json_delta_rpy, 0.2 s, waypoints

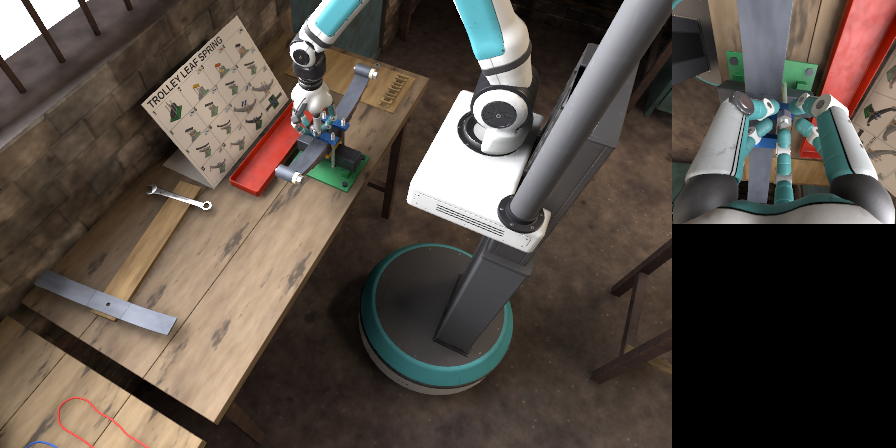R 497 43 1018, 0 0 -100, 69 -72 0, 31, tips 0 -23 146, 22 -7 147, 13 19 146, -14 19 147, -22 -8 147. Base. Camera 30 793 1923, 25 -47 -85, -88 -47 0

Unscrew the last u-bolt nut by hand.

{"arm": {"position": {"x": -0.1, "y": 0.2, "z": -0.2}, "rotation": {"roll": 0.2, "pitch": -0.2, "yaw": -25.5}, "thumb": {"thumb_x": 0.0, "thumb_y": 0.7, "thumb_z": 0.0}, "index": {"index_x": -0.3, "index_y": 0.8, "index_z": -1.0}, "middle": {"middle_x": 0.4, "middle_y": -0.1, "middle_z": -0.3}, "ring": {"ring_x": -0.4, "ring_y": 0.3, "ring_z": -0.3}, "little": {"little_x": -0.2, "little_y": 0.1, "little_z": 0.1}}, "base": {"forward": 0.1, "left": 0.0, "turn_left": 0.0}}
